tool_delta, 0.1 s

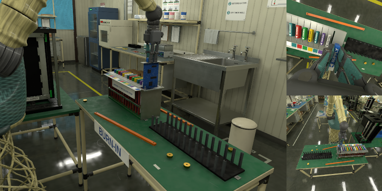R 54 193 1218, 0 100 1, 54 0 -84, 12. Base. Camera 538, 1 32 95, 100 -4 0

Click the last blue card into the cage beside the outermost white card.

R501500545500500500488
